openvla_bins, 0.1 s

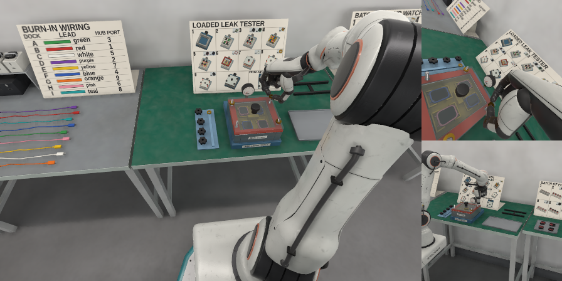R 237 -170 814, -1 59 81, -58 -66 47, 4, tips 25 48 155, 25 83 157, 9 64 89, -14 60 80, -31 59 72. Base. Head -6 54. Camera 673, 0 -59 -81

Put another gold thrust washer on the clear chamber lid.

128 129 128 128 128 128 0 128 128 128 128 128 128 128 128 128 128 128 128 128 128 128 128 128 128 128 128
